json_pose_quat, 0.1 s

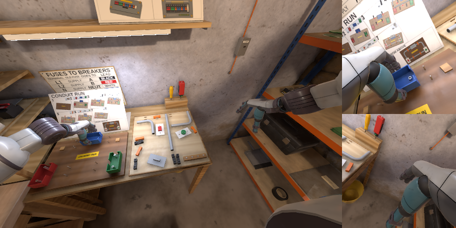R 501 -481 1064, 0 0 -100, 100 0 0, 119, tips 21 -14 152, 30 130 154, 6 130 155. L 591 417 939, 0 0 -100, -100 -6 0, 51, tips 20 -23 153, 33 -94 154, 9 -95 154. Base. Head -8 45. Camera 140 -11 1526, 70 -10 -71, -14 -99 0
{"right": {"position": [0.501, -0.481, 1.064], "rotation": [0.000, 0.707, 0.707, 0.000], "gripper": 0.119, "thumb": [0.021, -0.014, 0.152], "index": [0.030, 0.130, 0.154], "middle": [0.006, 0.130, 0.155]}, "left": {"position": [0.591, 0.417, 0.939], "rotation": [0.001, 0.728, -0.686, -0.002], "gripper": 0.051, "thumb": [0.020, -0.023, 0.153], "index": [0.033, -0.094, 0.154], "middle": [0.009, -0.095, 0.154]}, "base": [0.000, 0.000, 0.000], "head": [-0.136, 0.784]}

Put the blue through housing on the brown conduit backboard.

{"right": {"position": [0.500, -0.481, 1.064]}, "left": {"position": [0.591, 0.417, 0.933], "gripper": 0.036, "thumb": [0.024, -0.064, 0.140], "index": [0.031, -0.071, 0.149], "middle": [0.008, -0.073, 0.147]}}
